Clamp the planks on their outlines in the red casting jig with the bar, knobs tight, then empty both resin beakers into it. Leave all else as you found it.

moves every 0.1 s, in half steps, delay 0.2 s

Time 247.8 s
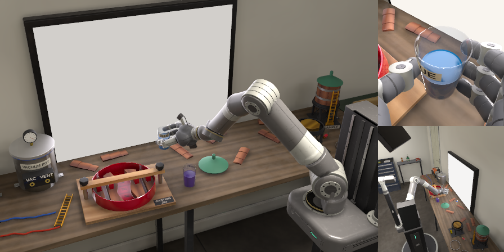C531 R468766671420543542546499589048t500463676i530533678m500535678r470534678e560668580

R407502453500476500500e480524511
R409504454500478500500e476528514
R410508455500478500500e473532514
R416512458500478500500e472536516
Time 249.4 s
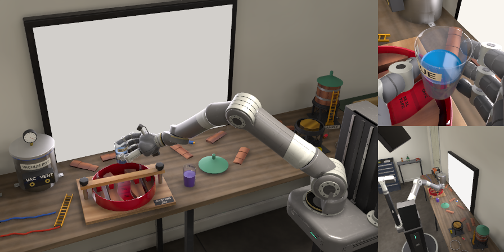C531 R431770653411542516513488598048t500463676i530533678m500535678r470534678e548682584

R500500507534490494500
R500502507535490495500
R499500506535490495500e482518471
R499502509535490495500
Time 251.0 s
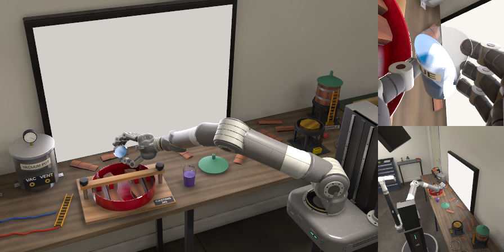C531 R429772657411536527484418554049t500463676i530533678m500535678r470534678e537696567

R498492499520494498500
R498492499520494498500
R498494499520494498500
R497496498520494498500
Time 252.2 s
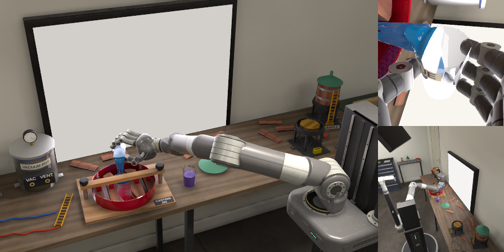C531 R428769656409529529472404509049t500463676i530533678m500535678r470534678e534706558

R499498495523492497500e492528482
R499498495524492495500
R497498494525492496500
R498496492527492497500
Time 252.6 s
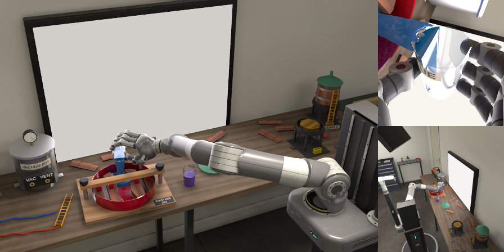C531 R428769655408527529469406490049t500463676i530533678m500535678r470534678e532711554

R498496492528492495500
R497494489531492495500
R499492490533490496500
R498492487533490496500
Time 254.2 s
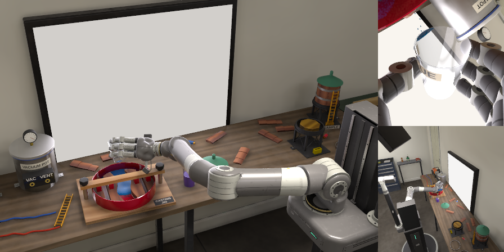C531 R426765649405520526468432434049t500463676i530533678m500535678r470534678e531727544

hold
hold
hold
hold
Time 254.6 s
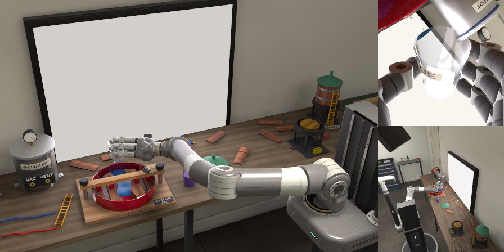C531 R426765649405520526468432434049t500463676i530533678m500535678r470534678e531727544

hold
hold
hold
hold
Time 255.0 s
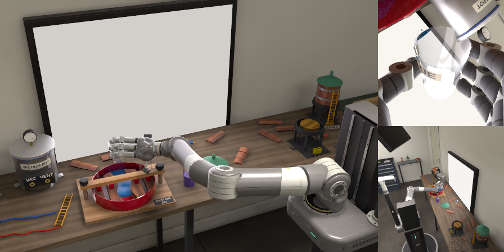C531 R426765649405520526468432434049t500463676i530533678m500535678r470534678e531727544

hold
hold
hold
R502500501496502500500
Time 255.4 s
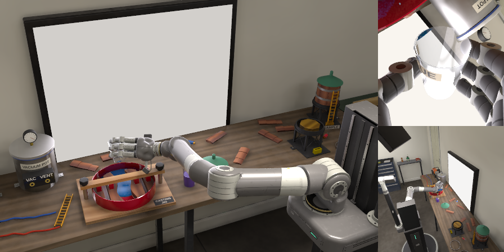C531 R426765649405520526468432434049t500463676i530533678m500535678r470534678e531727544

R501500503487504502500
R500502507479506504500
R501504510474508506500
R502508513469510505500
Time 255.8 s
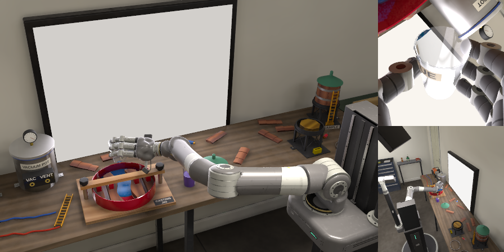C531 R426766650406520527467426441049t500463676i530533678m500535678r470534678e531724545

R502506513466510503500e502468520
R503506511463510504500e502470520
R503506511465510505500
R503506511465512505500
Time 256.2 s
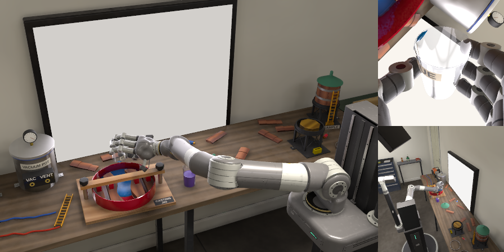C531 R427767653407524528467413465049t500463676i530533678m500535678r470534678e531718549

R504506509465512505500
R504504509465510505500
R504504509465510505500
R504502509465512505500
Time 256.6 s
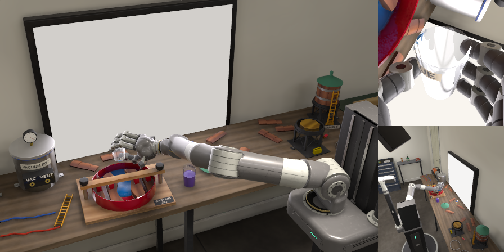C531 R428769655408528529470405496049t500463676i530533678m500535678r470534678e533710554

R504502505465510505500e508472523
R504504505465510505500
R504506505465512505500
R504504505465512505500
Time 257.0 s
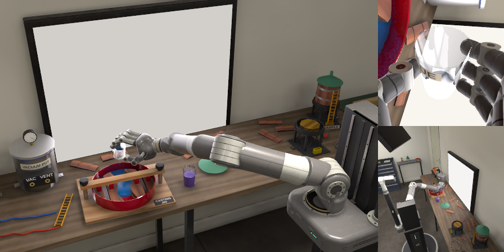C531 R428770656409531529474406521049t500463676i530533678m500535678r470534678e534704560

R505506503465510505500
R503508502465510505500
R502504501465510505500e511478525
R503500499465510505500
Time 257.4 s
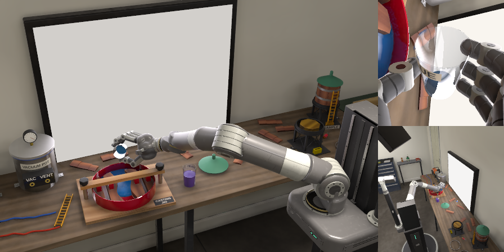C531 R429772657411535528481414548049t500463676i530533678m500535678r470534678e537697566

R504498498464510507500
R505496499464512507500
R505496496465510505500
R504494493465510505500
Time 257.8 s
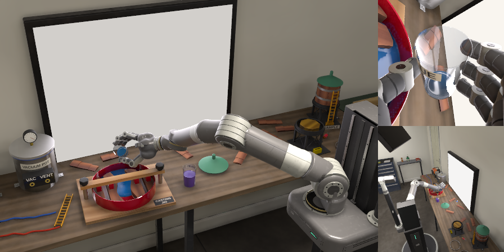C531 R430771657411538525492432573049t500463676i530533678m500535678r470534678e540692571

R503494495465510505500e516478521
R501494494465510505500
R501496491465510505500
R502494492465510505500
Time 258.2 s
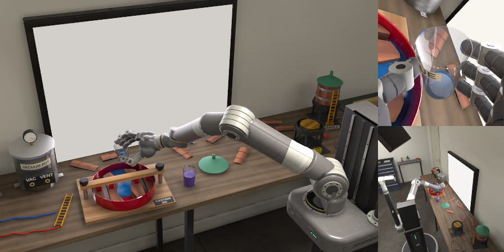C531 R431771655411540522500451587049t500463676i530533678m500535678r470534678e543687577

R503494490465510505500
R502492489465512505500
R502490489465512505500
R509486496469510505500e517482514
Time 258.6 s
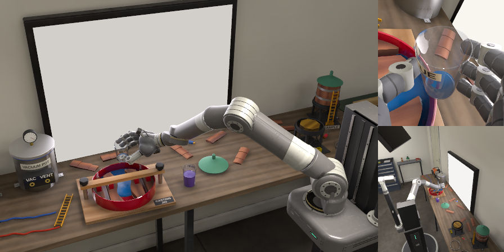C531 R431769653411542519509477597049t500463676i530533678m500535678r470534678e547682582

R523484504475510504500
R545484514480512502500
R565484528487514502500
R583486541495514501500e532464500
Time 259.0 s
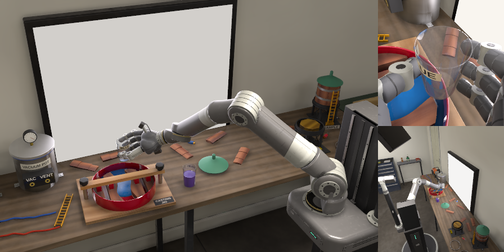C531 R436766654411543518519497598049t500463676i530533678m500535678r470534678e552677584

R591488546498514499500e532466497
R595492548500514500500
R596496549500516500500
R596500549500516500500
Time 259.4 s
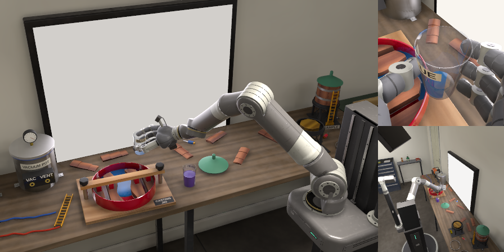C531 R456763664414542527530500595049t500463676i530533678m500535678r470534678e560669585

R596500549501516498500e525480505
R595500551501516498500e523482504
R595500548500514500500e525484510
R595498551500516500500e525484512
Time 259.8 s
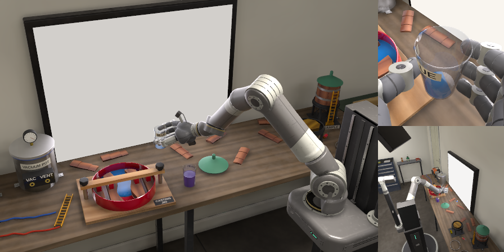C531 R477763675418543537541500591049t500463676i530533678m500535678r470534678e566664586

R595500551500516500500e524486514
R595500548500514500500e523488516
R596500549500516500500e523490516
R596498549500516500500e522490517
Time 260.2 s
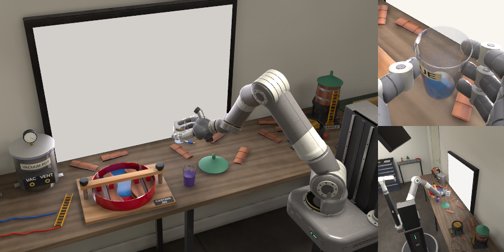C531 R499763686422542547551500586049t500463676i530533678m500535678r470534678e571661589

R596500549500516500500e521492519
R594502550500516500500e520494521
R594502550500516500500e517498522
R593508547500514500500e513502526
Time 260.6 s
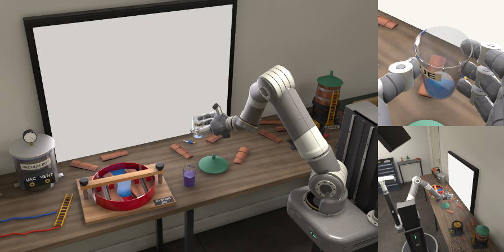C531 R520763697428542556561500579049t500463676i530533678m500535678r470534678e576659594

R590520545500514500500e504510533
R585534545501514498500e495520541
R578548541500514500500e488530549
R571556537500512500500e485538554
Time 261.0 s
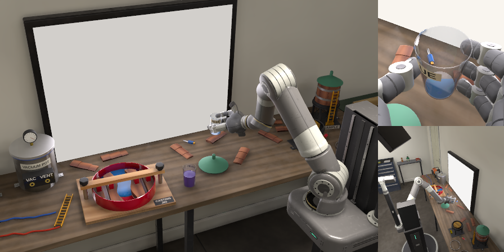C531 R542769708436542564570500571049t500463676i530533678m500535678r470534678e577662601

R563554532500510500500
R546542524500508500500
R530530515500506500500
R515514506500504500500
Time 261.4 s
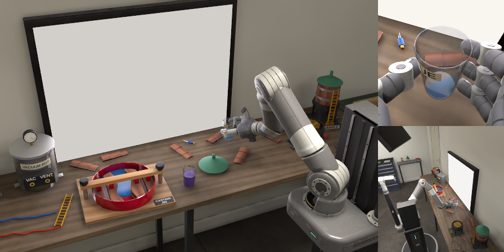C531 R554779714440542568575500566049t500463676i530533678m500535678r470534678e575670612

R505504503
hold
hold
R498510499
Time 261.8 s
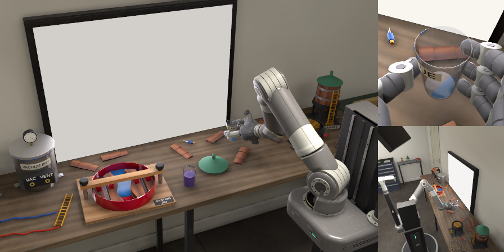C531 R556781715441542569576500565049t500463676i530533678m500535678r470534678e575671614

R501520498
R500532500
R500538500e484530520
R500536500
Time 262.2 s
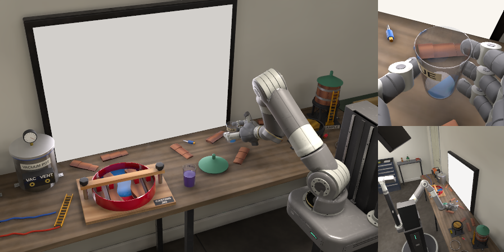C531 R556785715441542569576500565049t500463676i530533678m500535678r470534678e574674617

R498530499
R501520498
R501510498t500507498i500497499m500495499r500496499
R500504500t500502500i500499500m500498500r500499500
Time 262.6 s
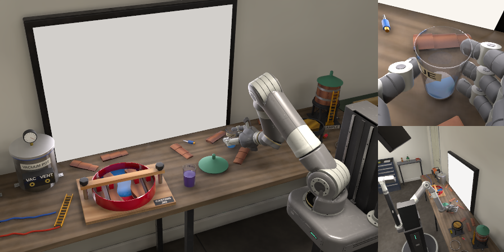C531 R556792715441542569576500565049t500463676i530533678m500535678r470534678e572679620

R500502500t500499500i500501500m500501500r500501500
Rt500498500i500502500m500502500r500502500
Rt500497500i500504500m500504500r500504500
Rt500496500i500505500m500505500r500505500
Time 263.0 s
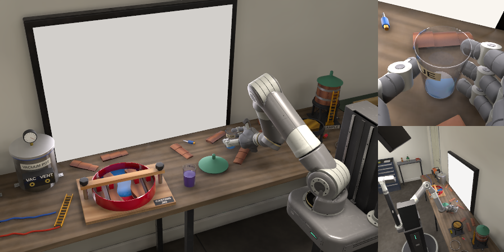C531 R556792715441542569576500565052t500462676i530534678m500537678r470535678e572679621

Rt500488500i500513500m500511500r500512500
Ri500512500r500511500
hold
hold
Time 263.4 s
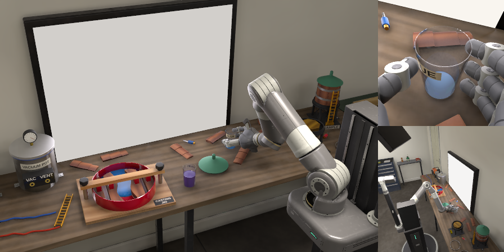C531 R556792715441542569576500565068t500454676i530544678m500545678r470545678e572679621

Ri500502500
hold
hold
hold
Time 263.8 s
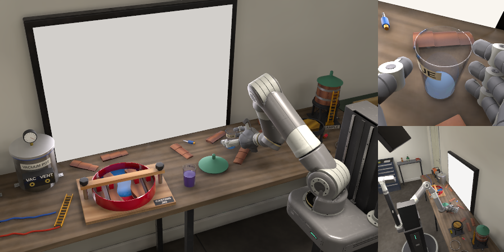C531 R556792715441542569576500565075t500450676i530548678m500548678r470548678e572679621

R506494494
R512486486
R520472477
R526458471
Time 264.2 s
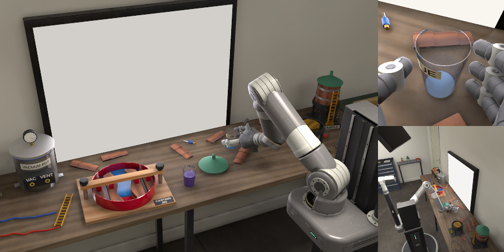C531 R558790713441542569576500565075t500450676i530548678m500548678r470548678e573678620

R530446464501498498500e525450461
R530436457499496497500e532440449
R515432451498492496500e542434439
R501436447496486495500t500496500i500504500m500504500r500504500e545436434
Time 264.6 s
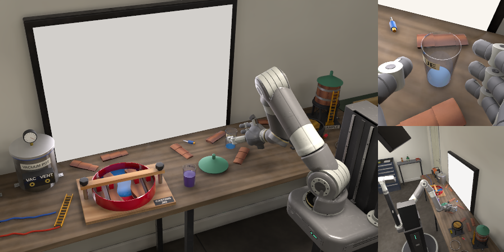C531 R564778704441543568575499566075t500449676i530548678m500548678r470548678e578667611

R480454442493478492500t500493500i500507500m500507500r500507500
R463470437493472489500i500507500m500507500r500507500
R452482435492466491500
R446490434492464491500
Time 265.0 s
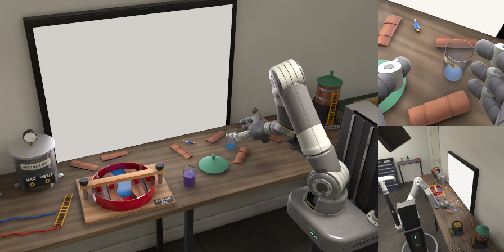C531 R560769693434549557565498576085t500445676i530553678m500553678r470553678e588655598

R446496434493464492500
R444498433494462494500e502494485
R446498434495462497500e495500493
R446500434497462498500
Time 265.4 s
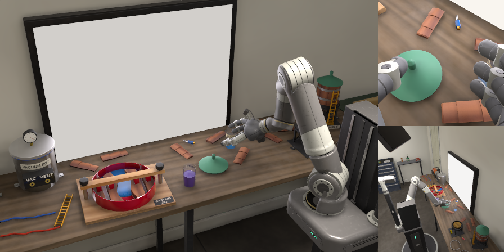C531 R548768678425555536542499591089t500443676i530555678m500555678r470555678e591652593

R444500433497462501500
R444502433497460501500
R444506433498462503500
R444510433499464506500
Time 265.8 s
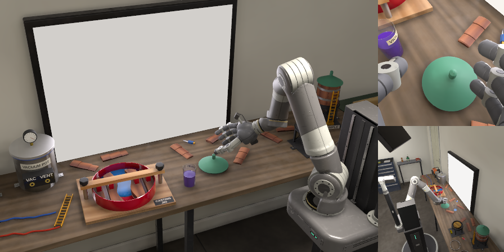C531 R535768662418557511514500599089t500443676i530555678m500555678r470555678e589652592

R448514438499466509500
R456520444499470509500
R467518458499478509500
R476514470500484507500e474520513
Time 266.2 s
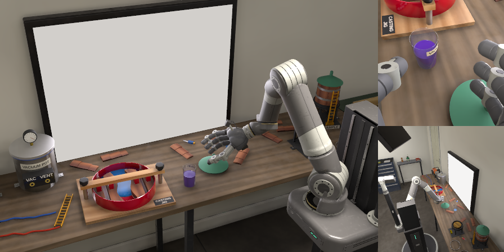C531 R524771648415552490489501599089t500443676i530555678m500555678r470555678e584656595

R487508486
R496504495
hold
hold
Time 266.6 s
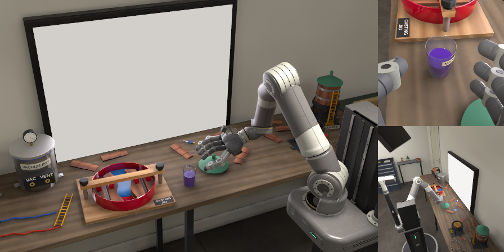C531 R520773644415550484482500598089t500443676i530555678m500555678r470555678e580658597

R496510500499500502500t500504500i500495500m500496500r500495500
R489520498t500505500m500495500
R483532497500500504500t500505500i500495500r500495500
R477542496500500507500t500501500i500499500m500500499r500499500
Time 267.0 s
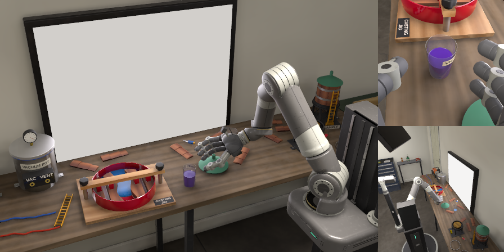C531 R519775644414549484482500598085t500445676i530552678m500553678r470552678e579660599

R472550496499500509500t500504500i500498500m500498500r500498500
R471550495498500508500t500502500i500498500m500497500r500498500
R473542494t500504500m500498500
R473534494500500504500t500501500m500498500
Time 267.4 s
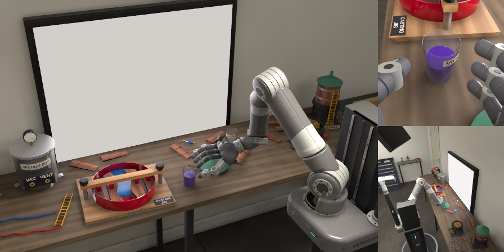C531 R513787643412544483481500598078t500449676i530550678m500550678r470550678e572669606

R475524495
R480518495
R484512495
R488508497
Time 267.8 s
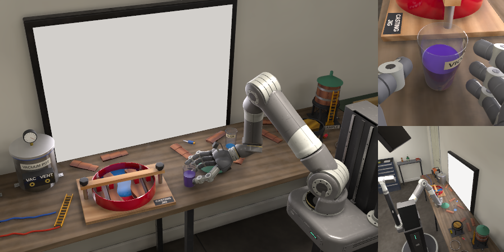C531 R508792641411542483481500598076t500449676i530549678m500549678r470549678e568674609

hold
hold
Rt500504500i500496500m500496500r500496500
Rt500512500i500488500m500488500r500488500
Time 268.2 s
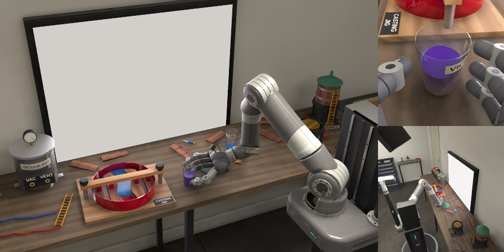C531 R507792641411542483481500598076t500449676i530549678m500549678r470549678e567675609

Ri500488500m500488500r500488500
Rt500512500i500488500m500488500r500488500
Rt500501500i500499500m500499500r500499500
Rt500504499i500498500m500498500r500498500
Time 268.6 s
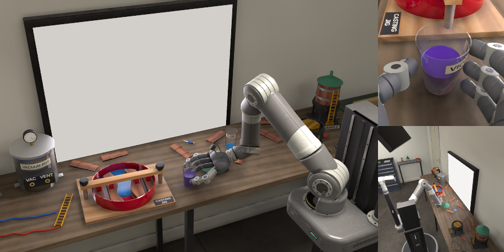C531 R507792641411542483481500598054t500460676i530538678m500537678r470538678e567675609

Rt500506498i500498499m500497499r500498499
Rt500511498i500494499m500494499r500494499
hold
Rm500494500
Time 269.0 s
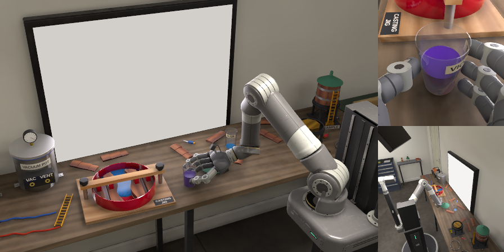C531 R507792641411542483481500598050t500463675i530536678m500536678r470535677e567675609

Rt500508499i500493499m500493499r500497500
Rm500492499
hold
Rt500509498
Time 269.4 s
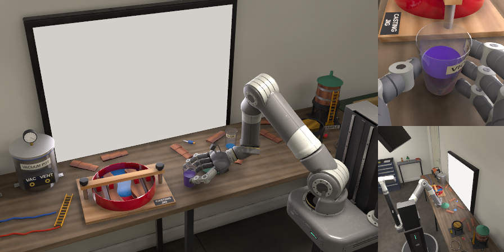C531 R507792641411542483481500598049t500464676i530536678m500536678r470532677e567674609

hold
hold
R500494500
R500486500e501490487
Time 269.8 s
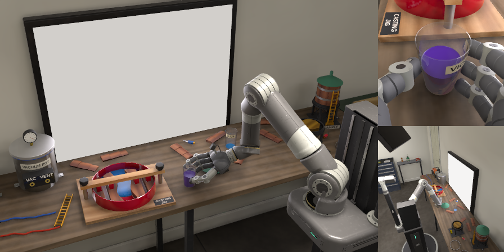C531 R507792641411542483481500598049t500464676i530535678m500536678r470532677e567674609

R500472500e507482481
R498460499e516470477
R497444501
R491432499
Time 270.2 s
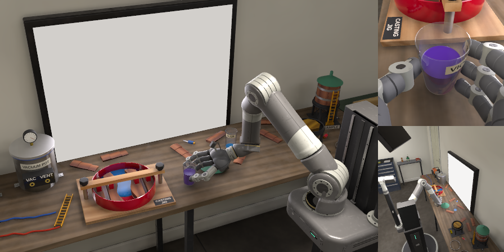C531 R506787641411542483482500598049t500464676i530535678m500536678r470532677e568671605

R483420502500502500500
R475414504500504500500
R466412503500506500500
R456414504500506500500
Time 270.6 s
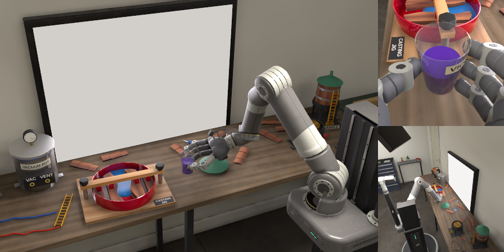C531 R502768642411542485484500599049t500464676i530535678m500536678r470532677e577660597

R443428506500506500500e518476457
R432446509500508500500
R419468508500512500500
R411482511502514501500
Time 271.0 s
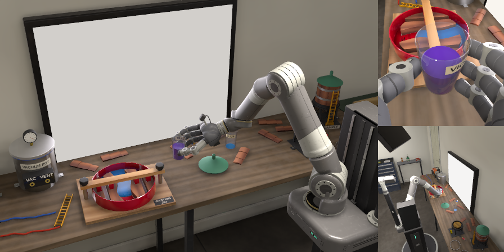C531 R491755643410543489488500599049t500464676i530535678m500536678r470532677e581655588

R403492511502514501500
R399500511499514502500
R399502511499514502500
R399502511502514501500
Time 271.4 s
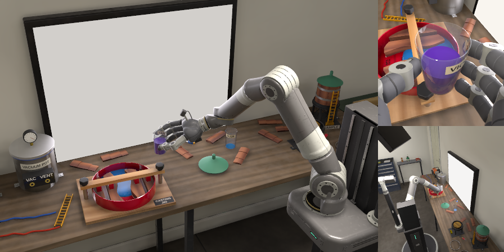C531 R470752646410543498498500600049t500464676i530535678m500536678r470532677e574658585

R402506510502514501500e445536484
R406514510502514501500
R413530510502514501500
R425546510500512500500
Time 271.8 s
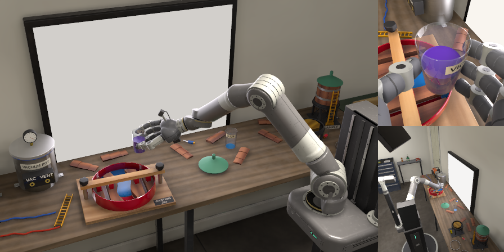C531 R445754649410543508508500600049t500464676i530535678m500536678r470532677e562666583

R439558509500510500500
R452562507501508503500
R467552504501506503500e462546499
R481538505e472534496
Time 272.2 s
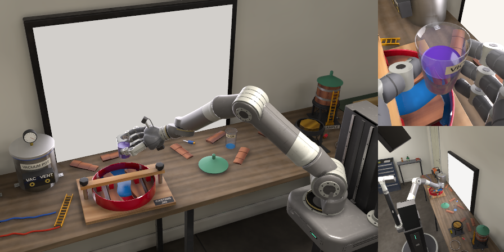C531 R433765651410543513514500599049t500464676i530535678m500536678r470532677e552678584

R492520502e486518496
R497506501500502500500e497506498
hold
R501500498
